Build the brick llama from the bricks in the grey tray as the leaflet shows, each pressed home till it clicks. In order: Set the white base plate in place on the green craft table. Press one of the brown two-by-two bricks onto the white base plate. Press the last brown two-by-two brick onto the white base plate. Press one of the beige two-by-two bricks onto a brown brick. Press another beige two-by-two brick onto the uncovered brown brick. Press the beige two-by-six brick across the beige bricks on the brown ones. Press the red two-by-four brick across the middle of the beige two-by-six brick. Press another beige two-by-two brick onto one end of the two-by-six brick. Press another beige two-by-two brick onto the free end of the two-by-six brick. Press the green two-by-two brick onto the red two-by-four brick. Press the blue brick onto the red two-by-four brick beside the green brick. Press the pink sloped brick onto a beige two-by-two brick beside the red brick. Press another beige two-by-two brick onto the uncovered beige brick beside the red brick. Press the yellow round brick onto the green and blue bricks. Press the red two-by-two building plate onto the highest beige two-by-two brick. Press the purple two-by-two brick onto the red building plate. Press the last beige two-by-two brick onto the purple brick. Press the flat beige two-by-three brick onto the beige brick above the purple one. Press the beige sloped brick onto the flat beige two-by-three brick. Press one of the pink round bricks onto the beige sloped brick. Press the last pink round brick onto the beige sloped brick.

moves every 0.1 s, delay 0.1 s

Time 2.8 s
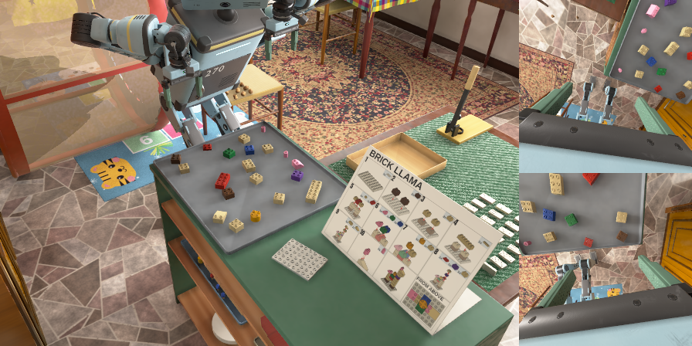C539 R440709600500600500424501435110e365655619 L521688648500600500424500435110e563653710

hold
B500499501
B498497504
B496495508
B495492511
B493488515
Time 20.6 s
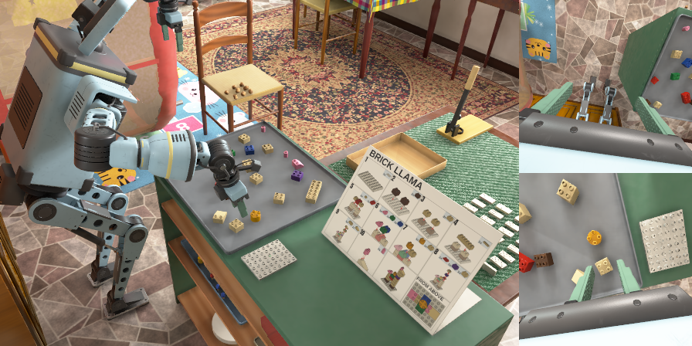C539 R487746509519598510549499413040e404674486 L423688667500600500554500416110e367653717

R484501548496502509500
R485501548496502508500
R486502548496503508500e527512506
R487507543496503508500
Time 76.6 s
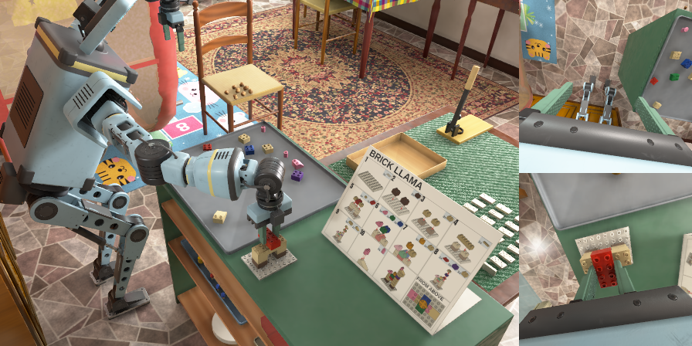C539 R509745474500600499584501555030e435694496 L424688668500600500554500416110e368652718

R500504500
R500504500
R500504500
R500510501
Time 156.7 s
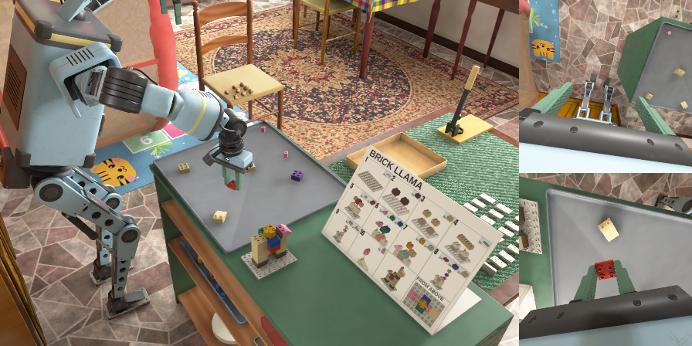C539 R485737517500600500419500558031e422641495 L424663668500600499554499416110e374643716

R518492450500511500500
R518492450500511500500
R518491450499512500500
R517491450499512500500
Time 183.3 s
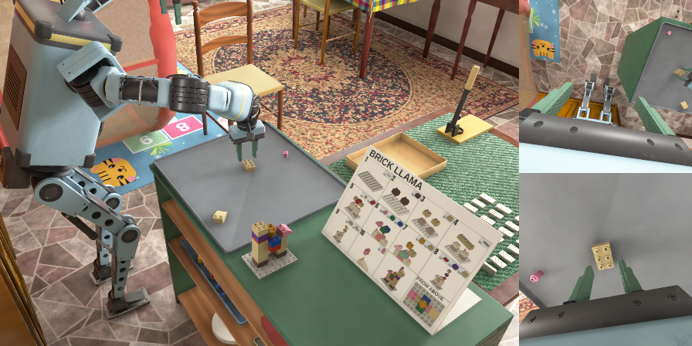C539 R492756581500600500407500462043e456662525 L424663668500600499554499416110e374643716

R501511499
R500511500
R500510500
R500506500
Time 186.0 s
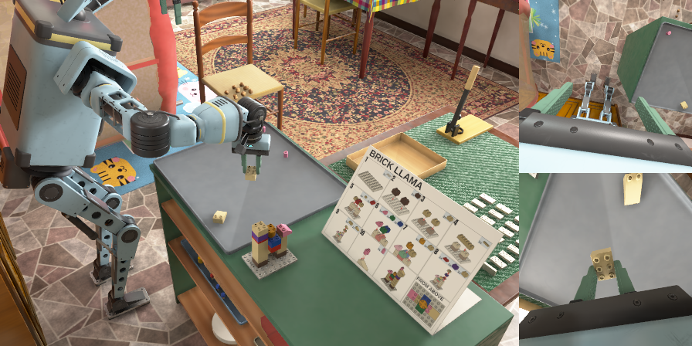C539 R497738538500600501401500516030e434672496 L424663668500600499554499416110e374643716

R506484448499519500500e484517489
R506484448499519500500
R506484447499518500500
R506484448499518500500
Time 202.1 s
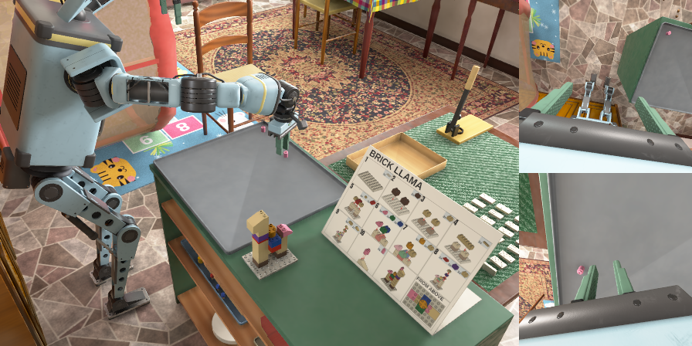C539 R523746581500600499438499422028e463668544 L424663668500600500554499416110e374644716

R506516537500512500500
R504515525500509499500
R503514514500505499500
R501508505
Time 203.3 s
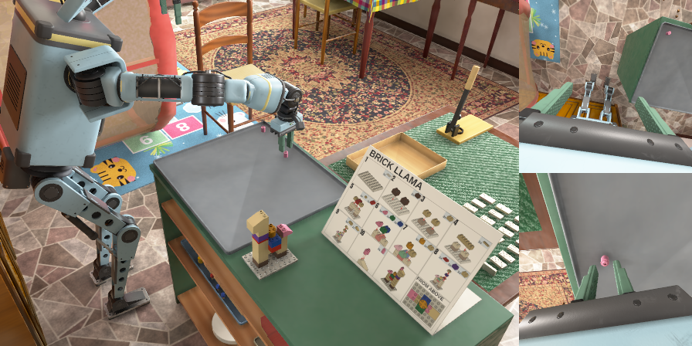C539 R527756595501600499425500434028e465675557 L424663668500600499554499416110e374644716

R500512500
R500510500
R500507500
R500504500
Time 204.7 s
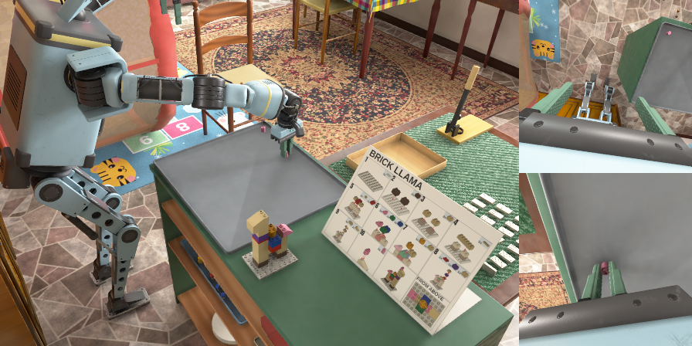C539 R527762595501600499425500434014e465678558 L424663668500600499554499416110e374644716

R498471486500507500500
R495471472500513501500
R493474461500517501500
R492479456500518500500
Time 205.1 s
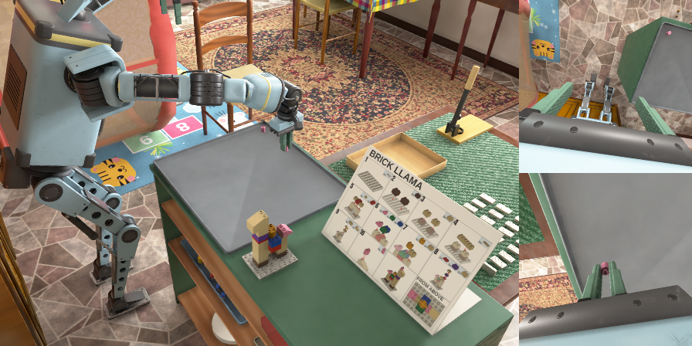C539 R526749587501600499417500444014e463668545 L424663668500600499554499416110e374644716

R491483454500519500500
R492484453500519500500
R492484453500518500500
R492484453500519501500
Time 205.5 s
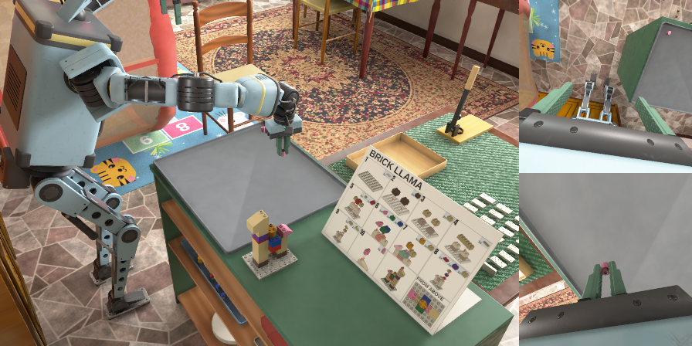C539 R522741566501600500405501470014e457663526 L424663668500600499554499416110e374644716

R492484453499519501500
R492484453499518500500
R492484453500519500500
R492484453500519500500
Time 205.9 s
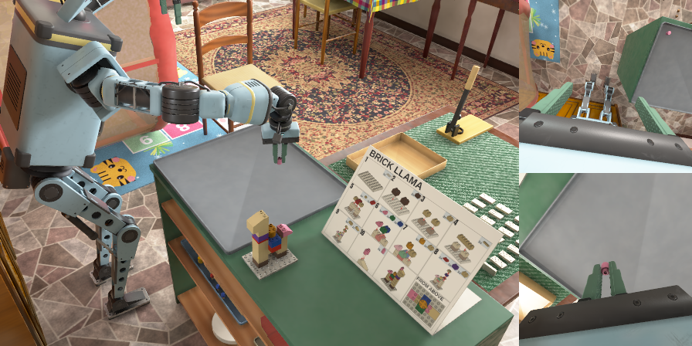C539 R518734546501600499400501499014e448663512 L424663668500600499554499416110e374644716

R492484453499519500500
R492484453499519500500
R492484453500519500500
R492484453500518500500
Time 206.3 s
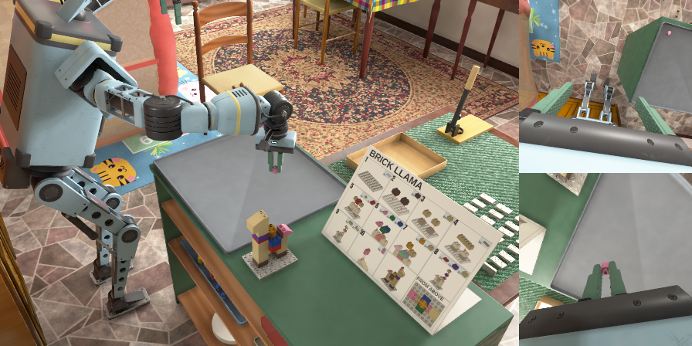C539 R514727525501600499404501528014e439667501 L424663668500600499554499416110e374644716

R492484453500518501500
R491484453500519501500
R491484453499519500500
R492484453499519500500
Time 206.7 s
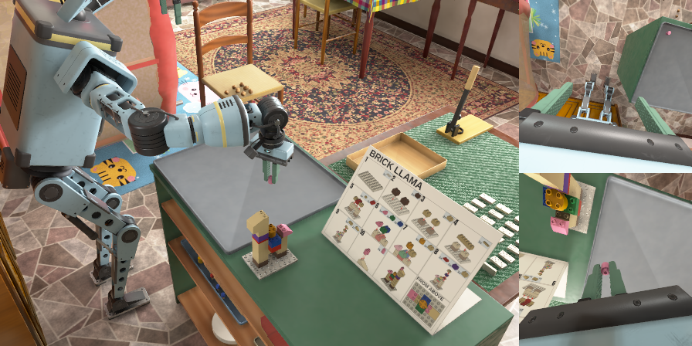C539 R510721507500600500414500551014e434671496 L424663668500600499554499416110e374644716

R492485453499519500500
R492485454499518500500
R492487456499517500500
R494490460499516500500
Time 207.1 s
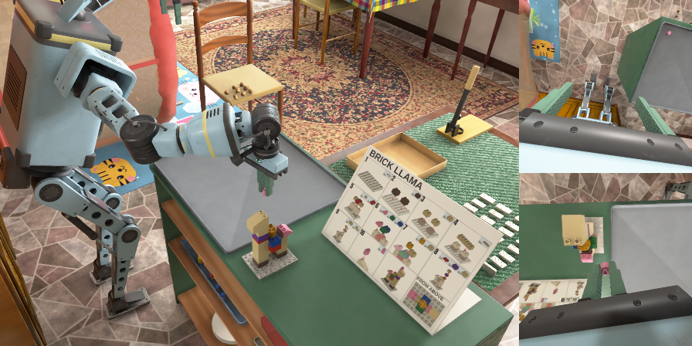C539 R506714486500600500432500573014e431675493 L424663668500600499554499416110e374644716

R496498471500512500500
R498505483499507500500
R500506492
R500502498
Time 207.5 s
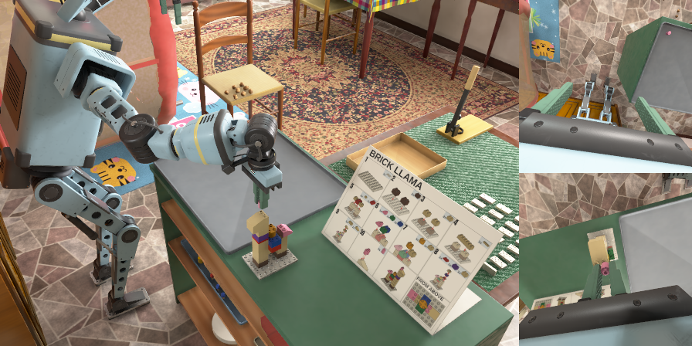C539 R503713473500600499446500584014e431674493 L424663667500600499554499416110e374644716

hold
hold
hold
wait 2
R500503501
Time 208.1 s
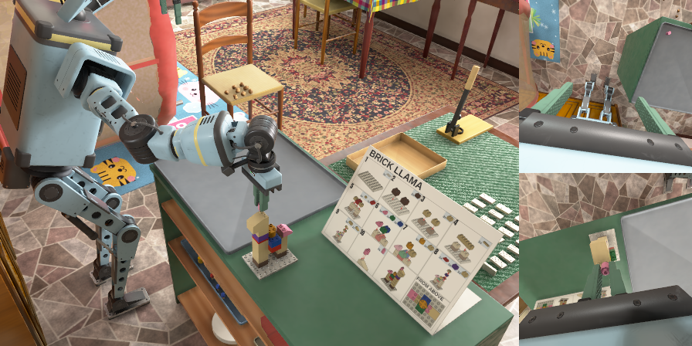C539 R503714473500600499447501585014e431674493 L424663668500600499554499416110e374644716

R500506501501500500500
R500506501
R500504500
R500504500
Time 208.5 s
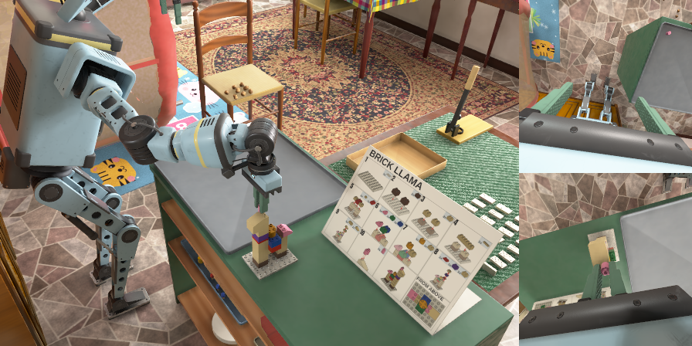C539 R503716473500600500447500585014e430675493 L424663667500600499554499416110e374644716

R500505500
R500510500
R500515500
R500514499
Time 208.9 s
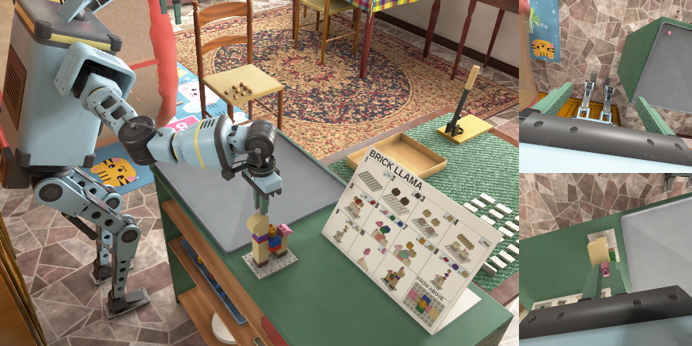C539 R503717473500600499447501585014e430675493 L424663668500600499554499416110e374644716

hold
hold
hold
R500507499
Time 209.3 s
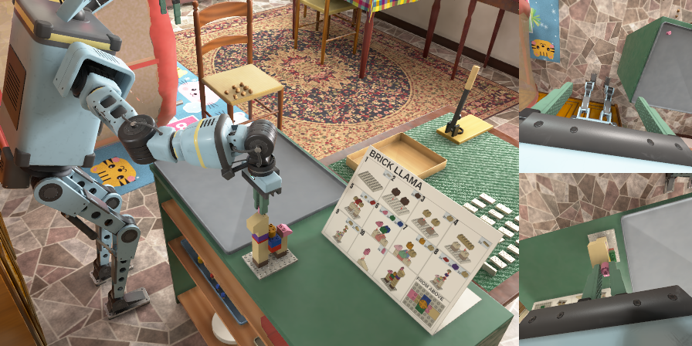C539 R503717473500600498446501584014e430675493 L423663668500600499554499416110e374644716

R500501499501500500513
R501500499
hold
hold
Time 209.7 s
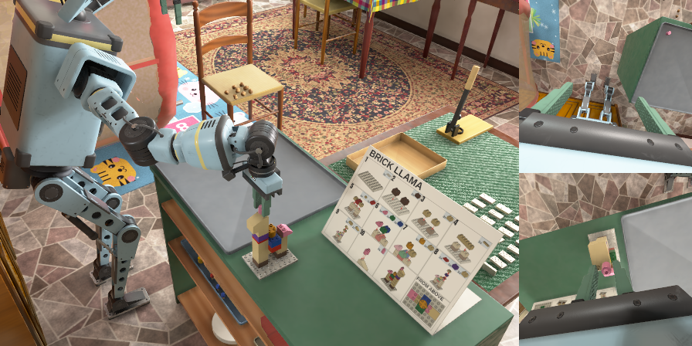C539 R504717473500600499446501584027e430676493 L424663667500600500554500416110e374644716

R499499500
hold
hold
hold
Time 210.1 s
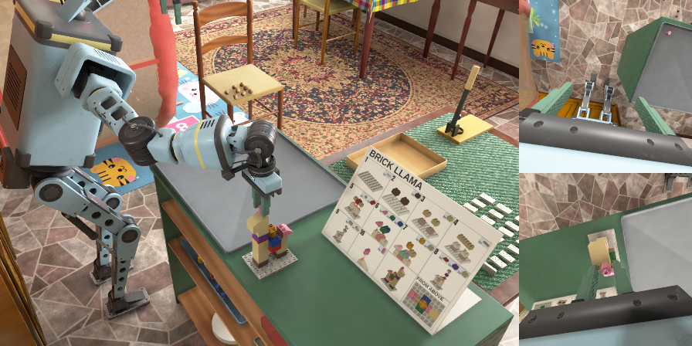C539 R503717473500600499446501584027e430675493 L424663667500600500554499416110e374644716

hold
Re502503502
Re502505502
Le498498501
Re502504502
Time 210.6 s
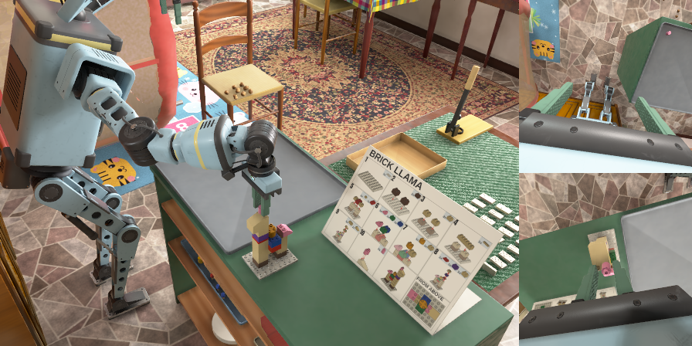C539 R503717473500600499446501584027e430677493 L424664668500600499554499416110e374644716

Re504508503
hold
Re502506502
Re503508503
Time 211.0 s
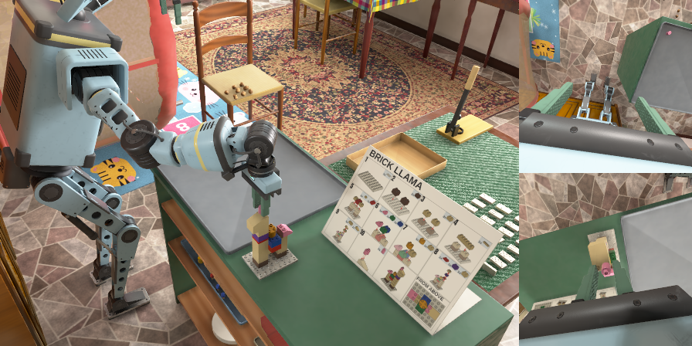C539 R503717473500600499446500584027e431679494 L424663668500600499554499416110e374643716

hold
R500500500e504509504
R500500499e504510505
R500492500e503500502
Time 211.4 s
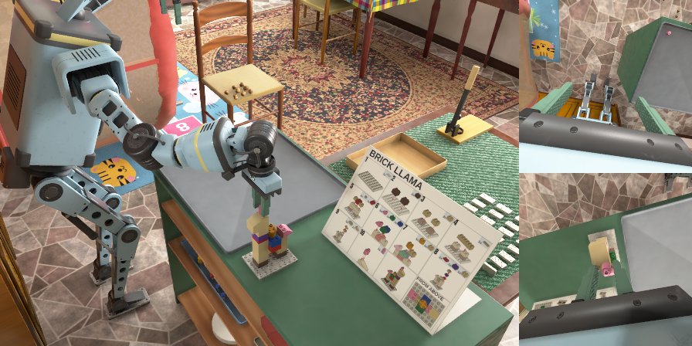C539 R503717473500600499446501584027e432682495 L424663667500600499554499416110e374643716

R500482501e500487499
R500479513500496499500e501491498
R500483528501491499500
R500495541501487499500e497512499
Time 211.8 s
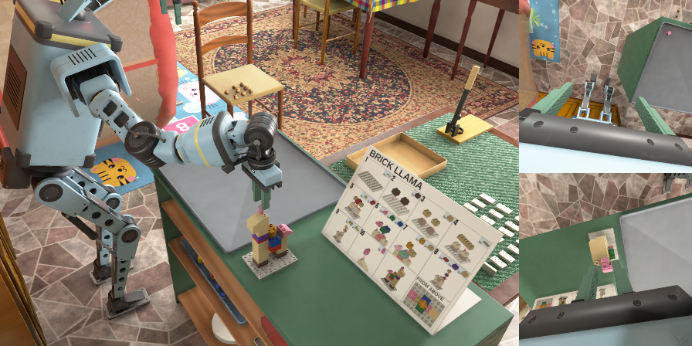C539 R504710477501600499443501582027e433681496 L424663667500600500554499416110e374643716

R500506548501485499500e495512497
R500512551501485499500e494509497 L500500500
R500513551502485499500e498505499
R500514552502484499500
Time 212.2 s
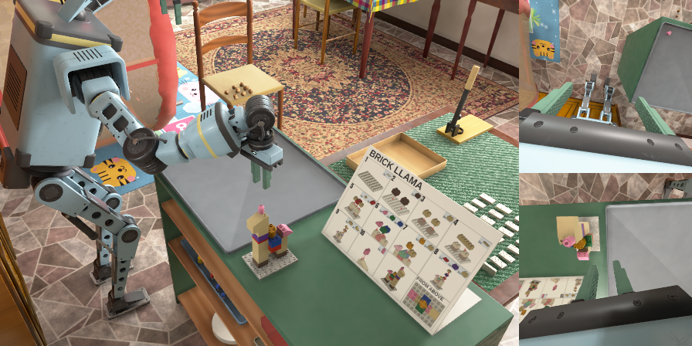C539 R504712495502600500428501569027e431685495 L424663668500600500554500416110e374643716

R501515552502484499500
R501514551502485499500
R501513550502485500500
R501512544502487500500e507483503
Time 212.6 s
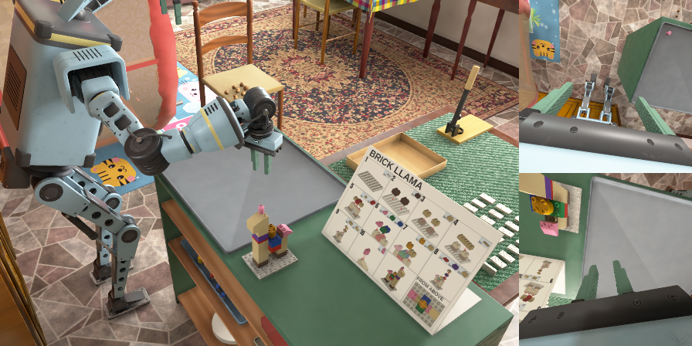C539 R504718518503600503414501551027e432685495 L424663668500600500554500416110e374643716

R500509535502490499500e508498506
R501509531503491499500e510513510
R502509533502490500500
R501513541502488500500
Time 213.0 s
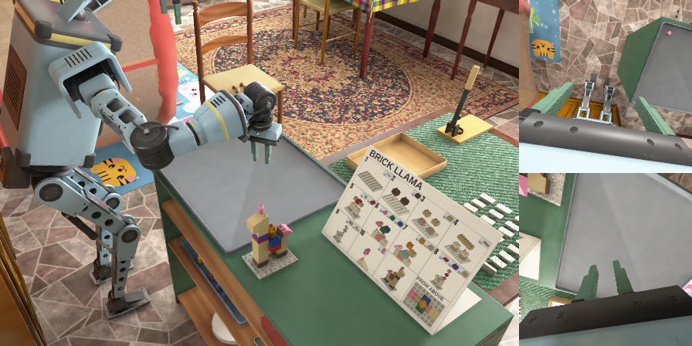C539 R505723536503600506406500534027e437686500 L424663667500600500554499416110e374643716

R501513548502486499500
R500513551502485499500e517522526
R500513551502485500500
R500514550502485500500
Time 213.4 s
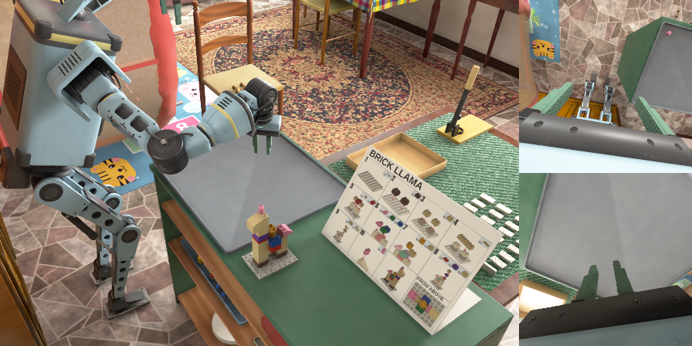C539 R505728557501600509401500512027e445697512 L424663668500600500554500416110e374643716

R500515551502485500500
R500515551501485500500
R500514551502485500500
R500513550502485500500
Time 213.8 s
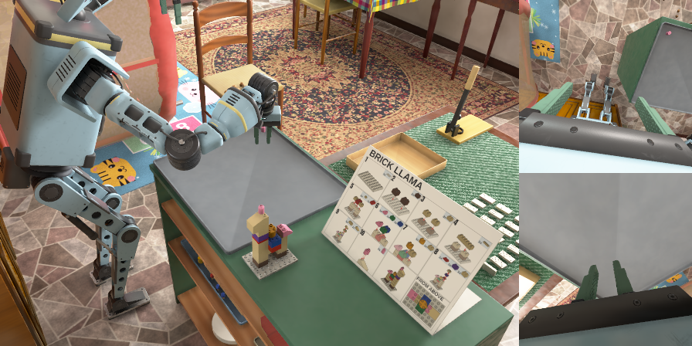C539 R505734577499599511400500492027e450703523 L424663667500600500554500416110e374643716

R499514550502485500500
R499514550502485500500
R500514551502484501500
R500514551502485501500
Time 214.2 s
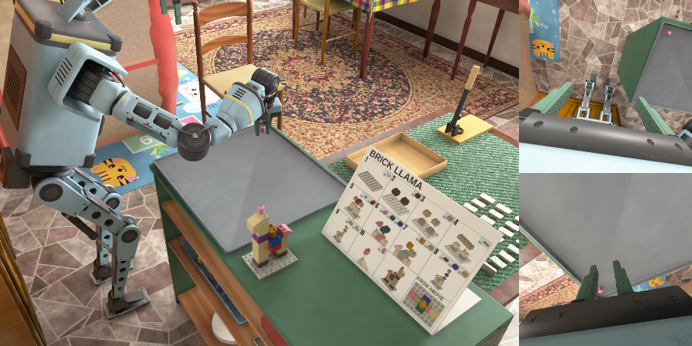C539 R505740599496599513405500469027e455708540 L424663668500600500554499416110e374643716

R499514551502485500500
R499514550502485500500
R500514548501485501500
R499514544501487501500
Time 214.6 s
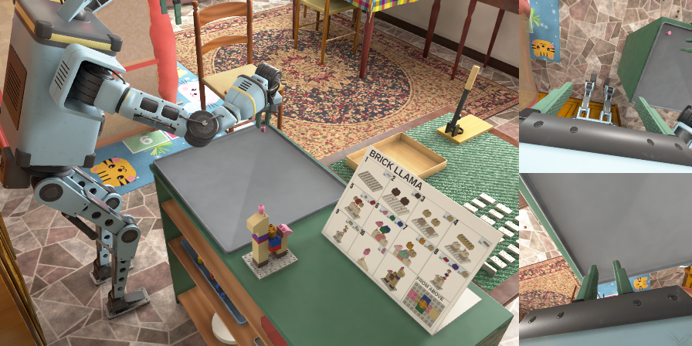C539 R505747624490599514416500445027e458707565 L424663668500600500554499416110e374643716

R499514536501489500500e501490533
R500515523501493500500e500493521
R501512512501496500500e498497512
hold
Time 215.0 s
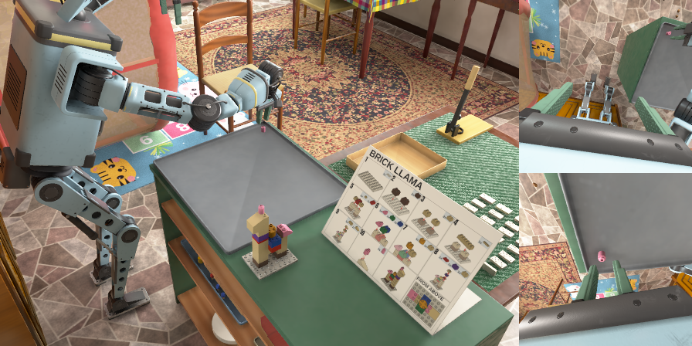C539 R505753637488598513425499434027e458705575 L424663668500600499554499416110e374643716

R500501501
hold
hold
R501507500
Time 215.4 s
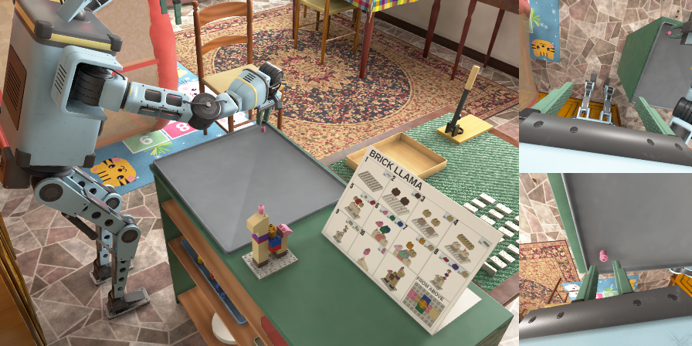C539 R505754638488598513426500433027e457704577 L424663668500600499554499416110e374643716

R501514499
R500517499
R501514500
R501510500
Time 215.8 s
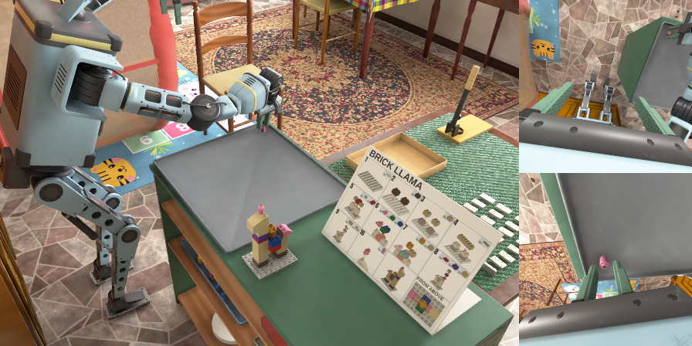C539 R506760638487598513426500433027e457706577 L424663668500600499554499416110e374643716

R500505500
R500502500
R500501500
R500501500500500500473
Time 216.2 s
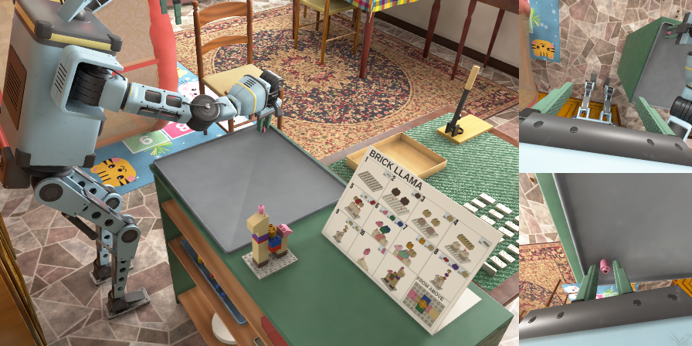C539 R506762638488598513426500433027e456707578 L424663668500600499554499416110e374643716

R500500500
hold
hold
hold
